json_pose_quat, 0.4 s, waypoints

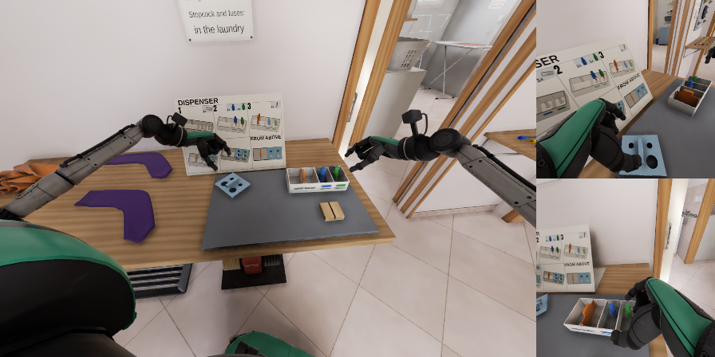R 632 -42 144, -17 67 -73, 97 25 1, 39, tips 15 10 125, 15 84 126, 6 44 74, -10 40 66, -22 39 59. L 524 369 130, 4 -50 -87, -100 4 -7, 46, tips 15 -5 124, 15 -89 126, 6 -44 74, -10 -40 66, -22 -39 60. Base. Head 21 38. Camera 116 31 488, 69 28 -67, 36 -93 -3
{"right": {"position": [0.632, -0.042, 0.144], "rotation": [0.290, -0.569, -0.735, -0.229], "gripper": 0.039, "thumb": [0.015, 0.010, 0.125], "index": [0.015, 0.084, 0.126], "middle": [0.006, 0.044, 0.074], "ring": [-0.010, 0.040, 0.066], "little": [-0.022, 0.039, 0.059]}, "left": {"position": [0.524, 0.369, 0.130], "rotation": [0.160, 0.662, -0.704, 0.202], "gripper": 0.046, "thumb": [0.015, -0.005, 0.124], "index": [0.015, -0.089, 0.126], "middle": [0.006, -0.044, 0.074], "ring": [-0.010, -0.040, 0.066], "little": [-0.022, -0.039, 0.060]}, "base": [0.000, 0.000, 0.000], "head": [0.365, 0.658]}

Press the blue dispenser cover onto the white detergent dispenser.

{"right": {"position": [0.637, -0.108, 0.162], "rotation": [0.321, -0.580, -0.700, -0.265], "thumb": [0.015, 0.009, 0.125], "little": [-0.021, 0.039, 0.059]}, "left": {"position": [0.538, 0.378, 0.099], "rotation": [0.235, 0.566, -0.767, 0.190], "index": [0.015, -0.088, 0.126], "little": [-0.021, -0.039, 0.060]}}
